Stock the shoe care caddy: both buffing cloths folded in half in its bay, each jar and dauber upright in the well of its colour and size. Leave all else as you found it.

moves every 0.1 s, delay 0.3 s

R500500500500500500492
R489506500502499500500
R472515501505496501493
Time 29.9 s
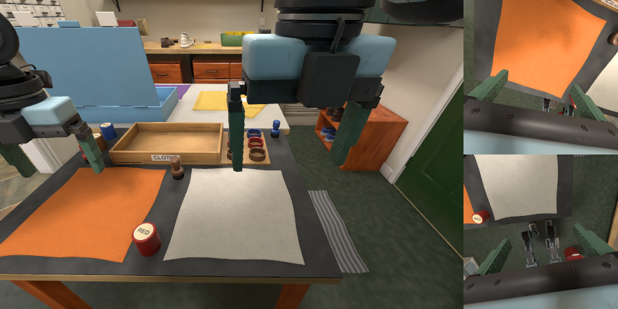C536 R513533296499600500600501508110e586501284 L420556318500600500600500509110e375514257

R460521501507495501500
R457521501508495502492e469500508
R458521501508495502500e468500506
R458521501508494502492e467501505
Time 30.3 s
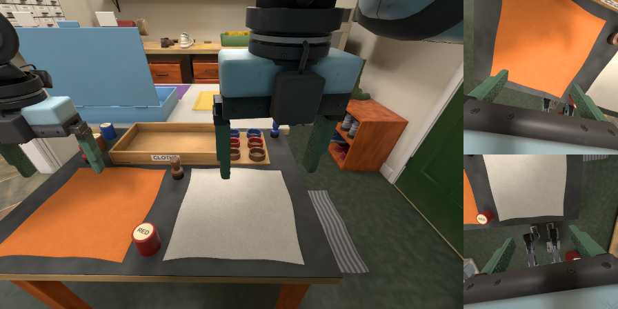C536 R505537297498600505599501512095e582501286 L420556318500600500600500509110e375514258

R458522502507494502500
R458521502507495502493
R457522501508495502500
R457521501508495502492
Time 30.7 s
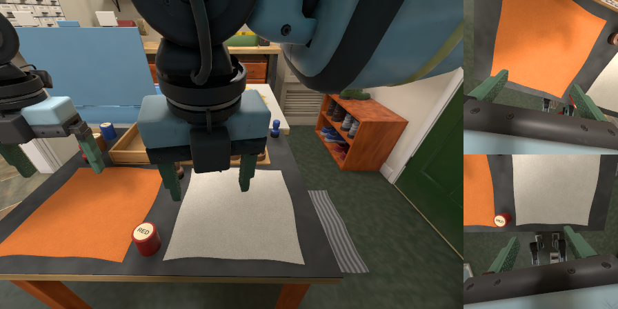C536 R490545297496599515598501519079e567501289 L420556318500600500600500509110e375514258

R457521501508494502500
R458521501508494502500e464505496
R468516501506496502500
R486506501
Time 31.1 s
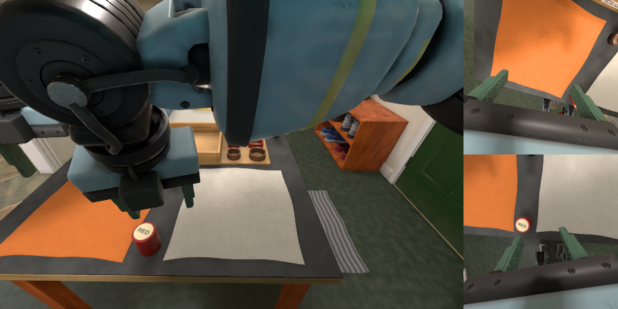C536 R469555298492596526596500527064e552504290 L420556318500600500600500509110e375514258

hold
hold
R500502500
R499516502
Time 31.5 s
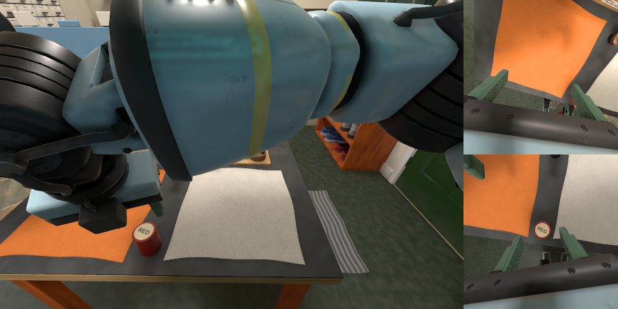C536 R459561298490594532595500531064e540506289 L420556318500600500600500509110e375514258

R499530504
R499534505
R499530504
R499522502
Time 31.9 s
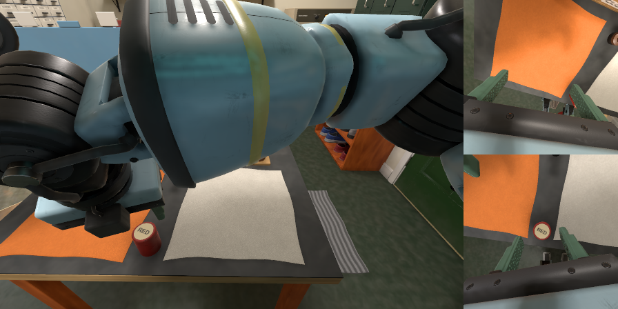C536 R459565299489594532595500532064e540507290 L420556318500600500600500509110e375514258

R500515501
R500507500
hold
hold
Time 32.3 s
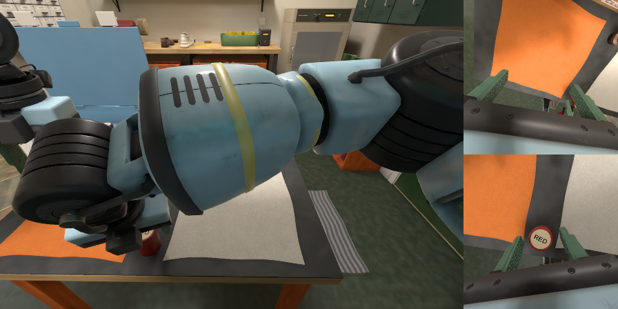C536 R458576300489594532595500531064e539513292 L420556318500600500600500509110e375514257

R500500500501500500465
hold
hold
hold
hold
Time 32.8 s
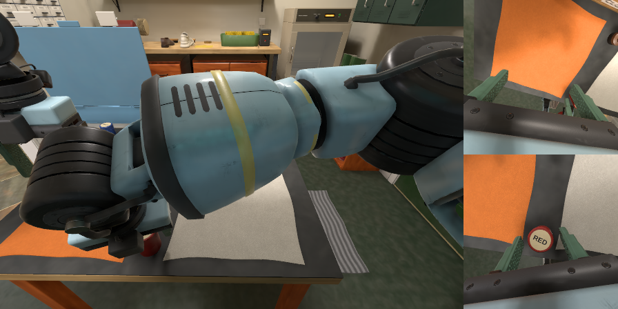C536 R458578301489594532595500531059e539514292 L420556318500600500600500509110e375514257

hold
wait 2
R500479500
R500458501
R502448503
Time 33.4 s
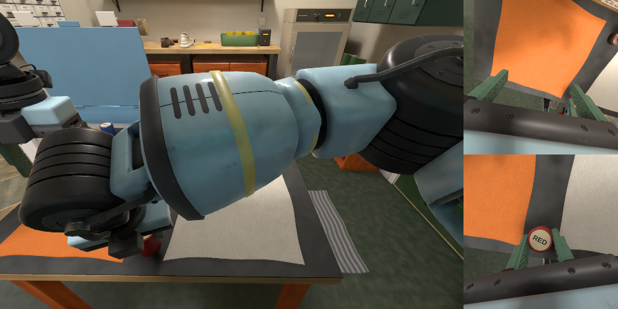C536 R458578300489594533595500531038e539514292 L420556318500600500600500509110e375514257

R505453507e508478492
R514468521
R523485534
R529497542499500500500
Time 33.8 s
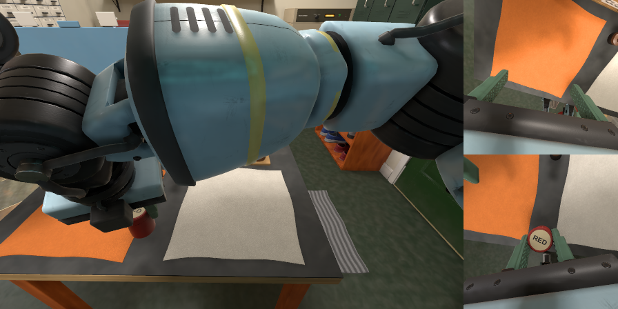C536 R459561301489594533595500532038e540508290 L420556318500600500600500509110e375514258

R529500543
R528501542
R528500542
R529501542
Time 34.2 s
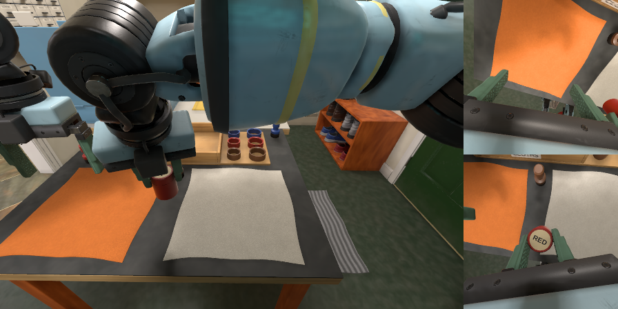C536 R469555316489594532595501532038e549506291 L420556318500600500600500509110e375514257

R529501542
R528501542
R528501542
R528500542e509504501
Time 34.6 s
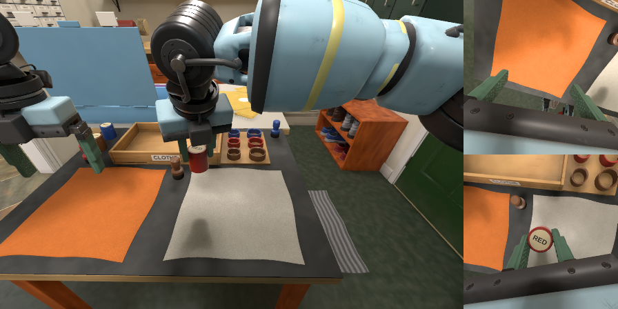C536 R481555334489594532595500532038e559511294 L420556318500600500600500509110e375514257

R529500541
R528500541
R528501541
R528501542
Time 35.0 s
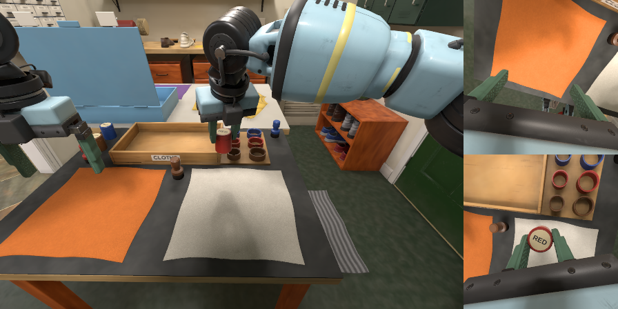C536 R494556352489594532595500532038e564514295 L420556318500600500600500509110e375514257

R528501541
R524500537
R521500533
R517500526
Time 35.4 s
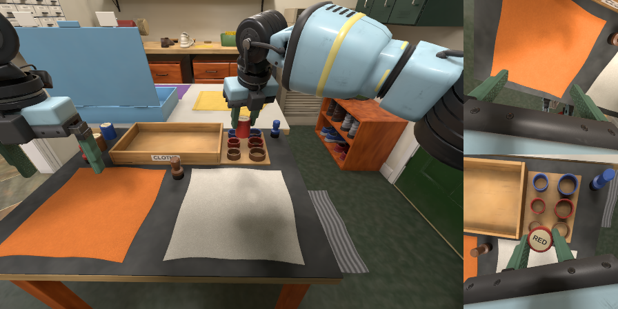C536 R506556369489594532595500532038e563518296 L420556318500600500600500509110e375514257

R509500514
R502500504
hold
hold
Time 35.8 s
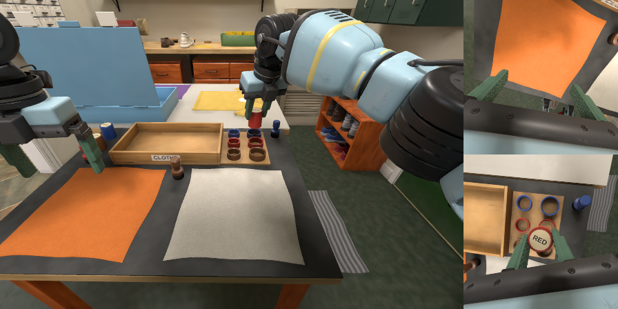C536 R515556382489594532595500532038e555521297 L420556318500600500600500509110e375514257

R503521503
R505540505
R504540504
R501525501
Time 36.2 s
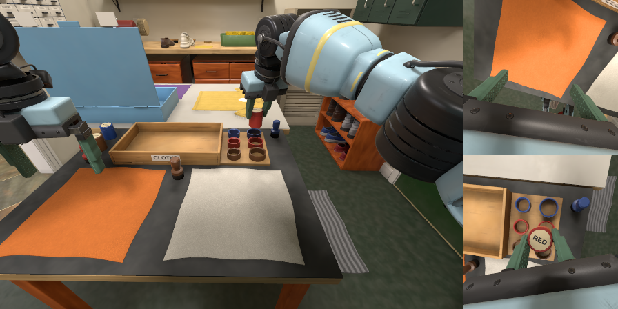C536 R515557383489594533595500532038e553521297 L420556318500600500600500509110e375514258

R500519499
R500517500
R500511500
hold
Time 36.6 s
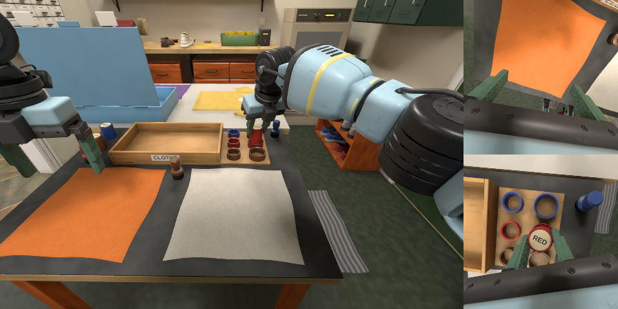C536 R516571384489594533595500532038e558528298 L420556318500600500600500509110e375514257

hold
R500501500
hold
R500501500499500500513
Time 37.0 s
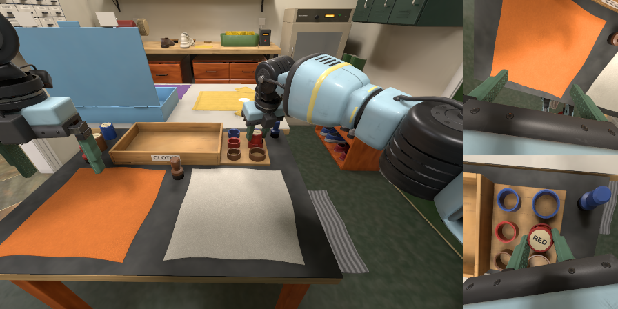C536 R517576384489594533595500531038e559530299 L420556318500600500600500509110e375514258

hold
hold
hold
R500496500
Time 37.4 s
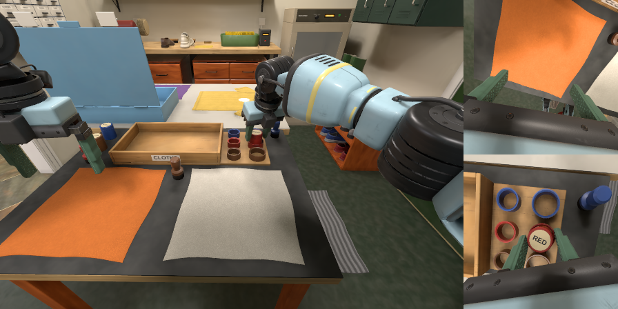C536 R517576384489594532595500531052e559531299 L420556318500600500600500509110e375514258

R500478500
R497459499
R485460490502500500500
R471475481503500501500
R463490475503500501500
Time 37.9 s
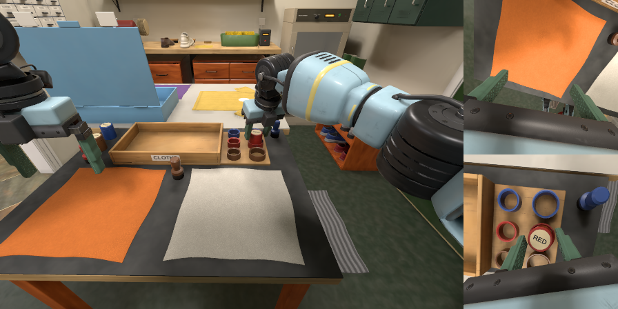C536 R517572384489594532595500531051e558529298 L420556318500600500600500509110e375514257

R458497472503500501497
R456500471504500501497
R455500470504500502500
R456500470504500502500e488490497
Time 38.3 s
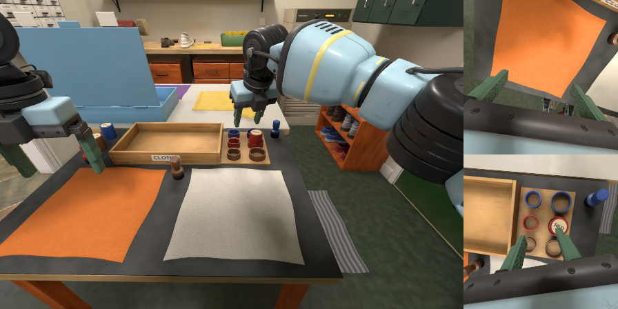C536 R506560377488593535595500531051e558522297 L420556318500600500600500509110e375514258

R456500470504499501500e482491497
R456500470504499501500e479494497
R455500471503500502500e477495495
R455500471503500502500
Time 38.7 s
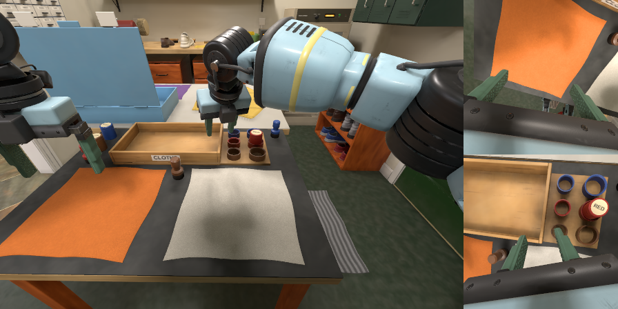C536 R487560365487590541595500531048e555519296 L420556318500600500600500509110e375514257

R458500472504500501500
R475500482
R492500494
hold
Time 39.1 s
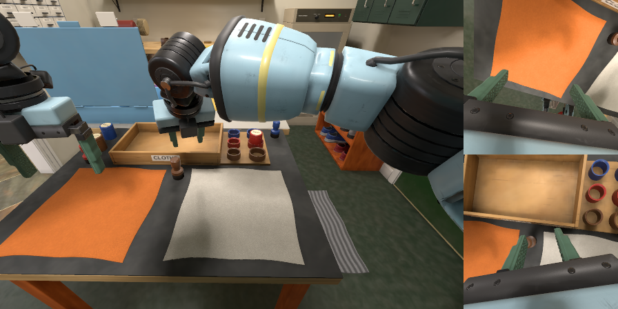C536 R467560352485588545595500532048e545516294 L420556318500600500600500509110e375514258

hold
R500521505
R499540510
R500539508
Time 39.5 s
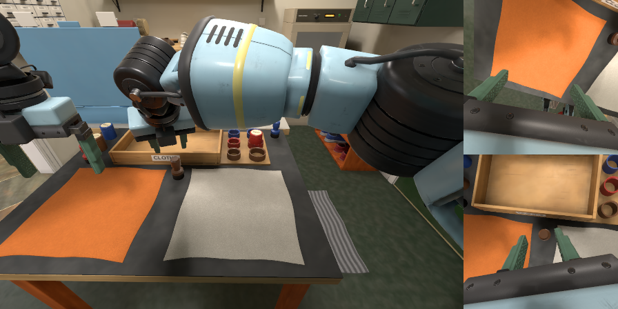C536 R461560348485587548595500531048e540516293 L420556318500600500600500509110e375514257

R500522503
R501509500
hold
R500500500
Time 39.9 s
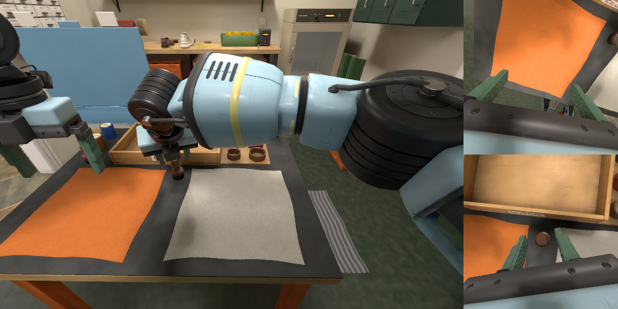C536 R461572350485587547595500532048e540522294 L420556318500600500600500509110e375514257

R500500500500500501464
hold
R500500500
hold
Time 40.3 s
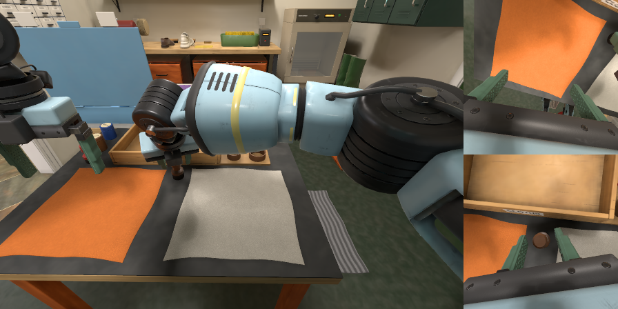C536 R461575351485587547595500532048e540523295 L420556318500600500600500509110e375514258

hold
hold
hold
hold
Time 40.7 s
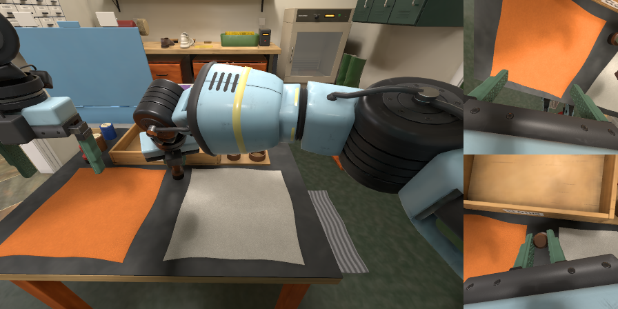C536 R461575351484587548595500531023e540523295 L420556318500600500600500509110e375514258

R500480500
R500460500
R502450501
R506454503
R520468511
R534484519
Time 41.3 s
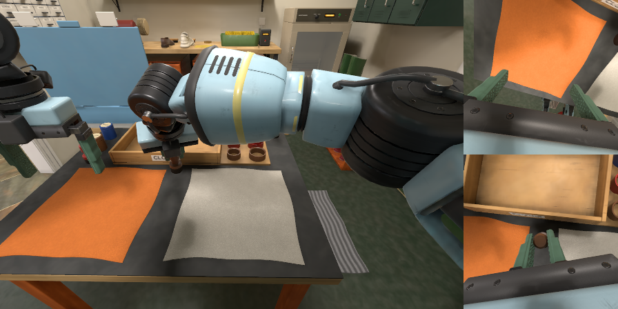C536 R461567350484586548595500532023e540520294 L420556318500600500600500509110e375514257

R541496524
R542501524
R542502523
R543501523500500499500
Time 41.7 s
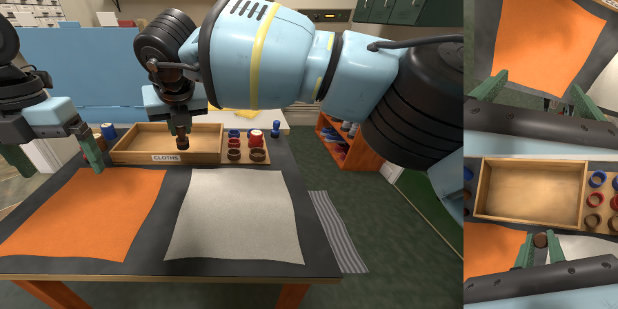C536 R467553354484586548595500532023e546514294 L420556318500600500600500509110e375514258

R543502523
R540502522
R525501514
R509500505
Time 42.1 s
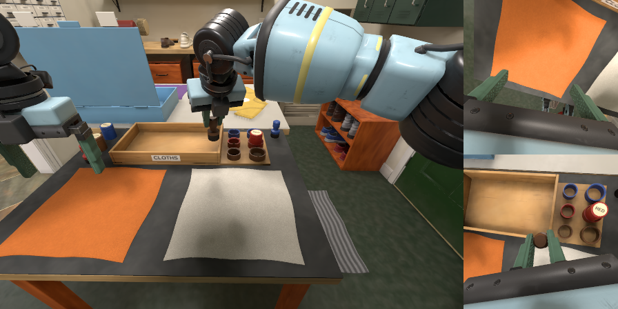C536 R487553365484587548595500532023e559516295 L420556318500600500600500509110e375514258

R500500500
hold
R500503500
R500522499
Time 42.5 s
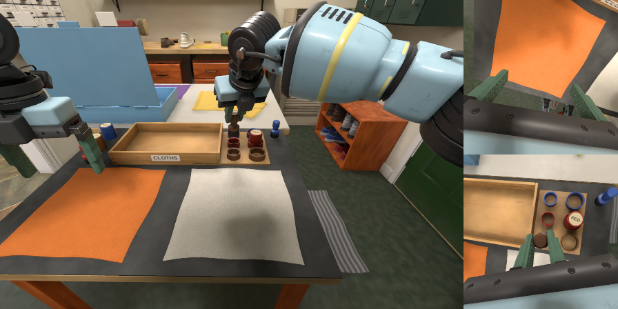C536 R498553370484587547595500532023e565517296 L420556318500600500600500509110e374514257

R500540498
R500540498e507514503
R500526499
R499519499
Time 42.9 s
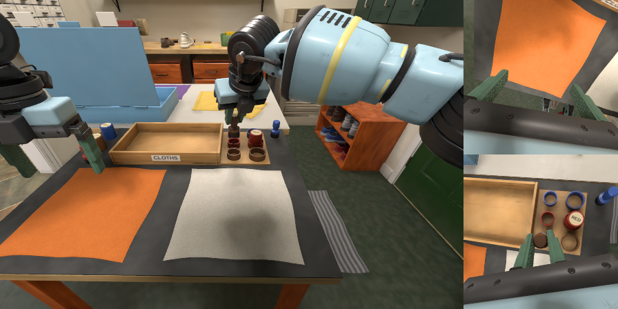C536 R499557370485587548595500532023e566519296 L420556318500600500600500509110e375514258

R500517500
R500512500
hold
hold
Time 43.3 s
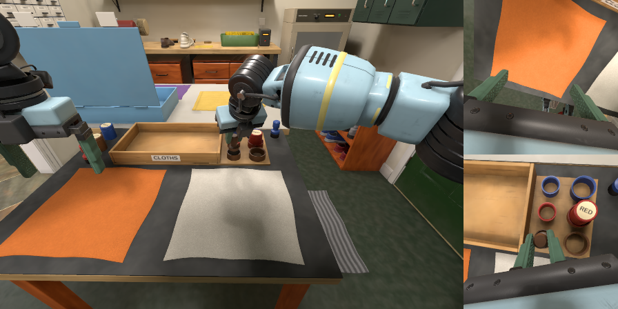C536 R498570370485587548595500532023e568524297 L420556318500600500600500509110e375514258

R500501500499500500512
hold
hold
hold
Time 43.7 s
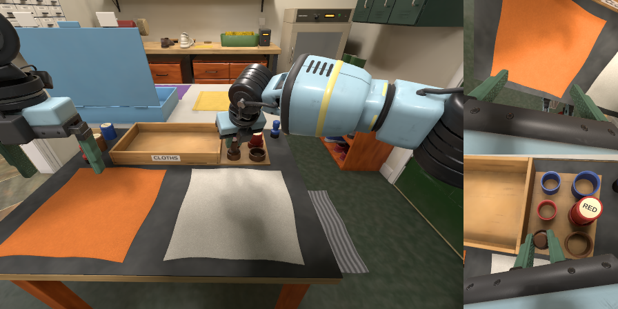C536 R498573370484586548595500532022e568525298 L420556318500600500600500509110e375514258

hold
hold
R500488499
R499469499
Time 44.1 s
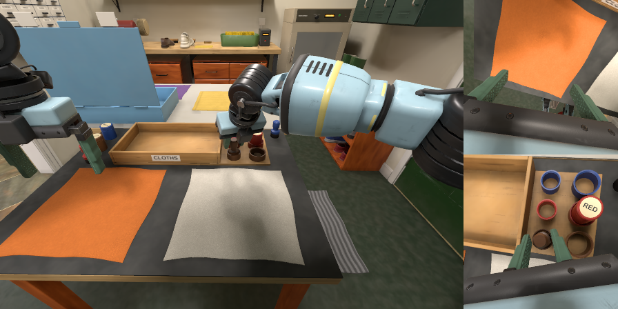C536 R498573370484587547595500532034e568525298 L420556318500600500600500509110e375514258

R495461490499500500505
R489472473496501499500
R484485459493502498504
R481492454493502497500
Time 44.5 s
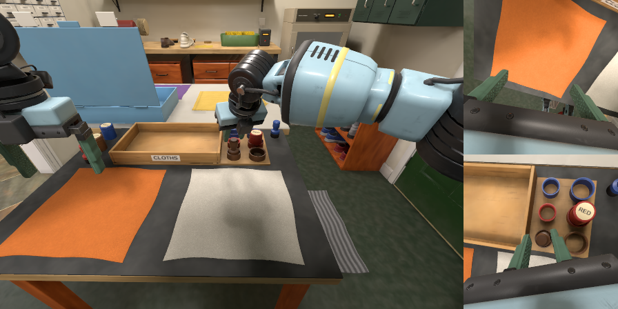C536 R498565369484587547595500531040e567523297 L420556318500600500600500509110e375514257

R480495453493502497504
R481496453492502497500
R485497463493502498500e490489496
R493498481
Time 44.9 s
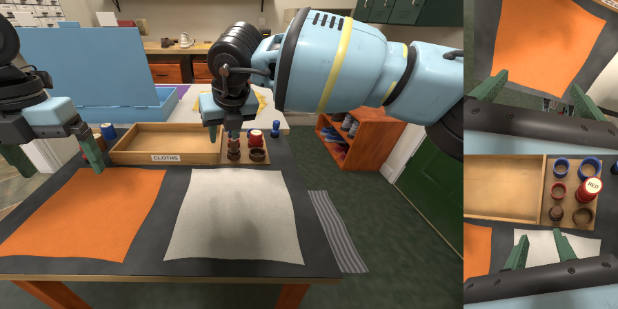C536 R491559352488591540596500529048e565516295 L420556318500600500600500509110e375514258

hold
hold
hold
hold
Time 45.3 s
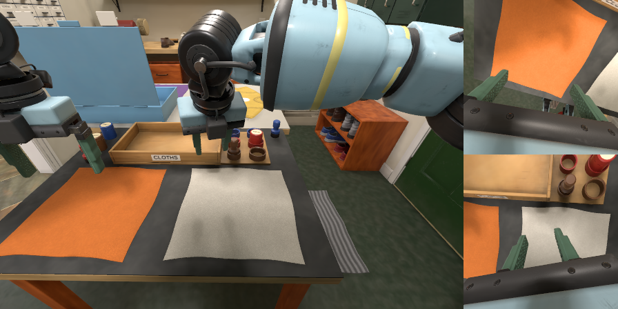C536 R486557340491594533596500527047e562511294 L420555318500600500600500509110e375514258

hold
B502503502
B506508505
B511513508
B515518511
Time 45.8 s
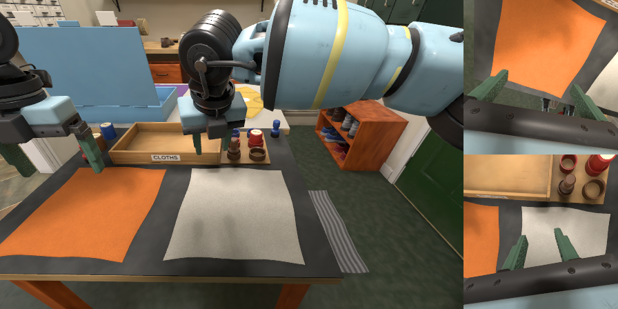C536 R486557340491594533596500527047e562511294 L420555318500600500600500509110e375514258

B519523513
B523528516
B525531519
B527534520
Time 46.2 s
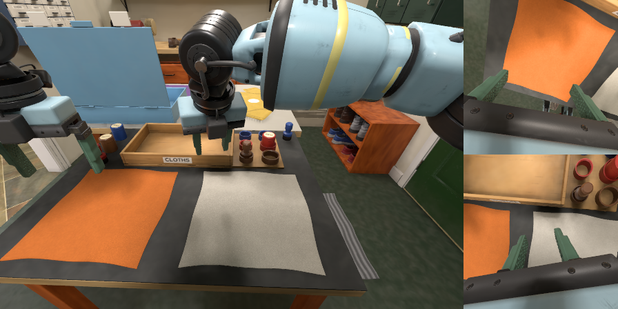C536 R486557340490594533596500527047e564512293 L420555318500600500600500509110e376514257

B528536521
B530537522
B530537523
B529537522
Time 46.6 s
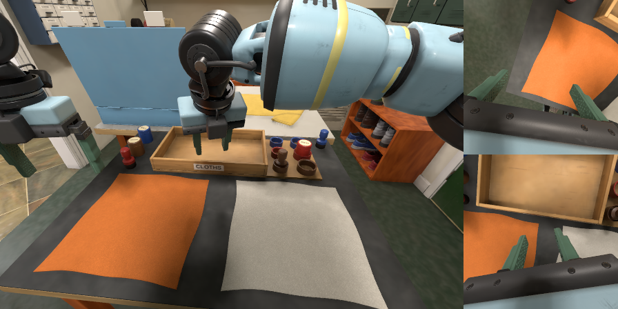C536 R486557340491594533596500527047e565512292 L420555318500600500600500509110e377514257

R500500500 B528536521
B526533520
B524530518
B522527516
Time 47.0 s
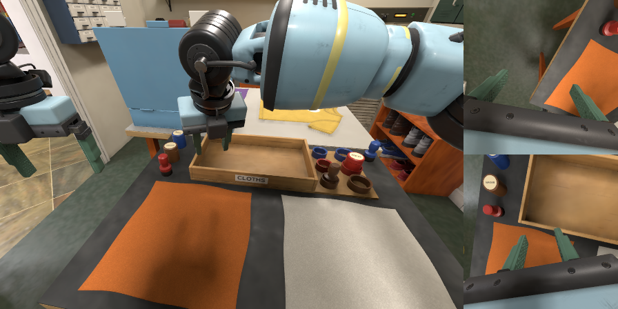C536 R486557340491594533596500527047e562511294 L420556318500600500600500509110e375514257

B518522513
B514518511
B510512508
B506507504
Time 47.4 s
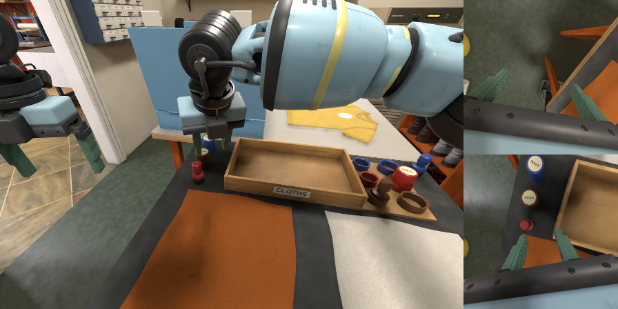C536 R486557340491594533596500527047e564511292 L420556318500600500600500509110e376514257

hold
hold
hold
hold
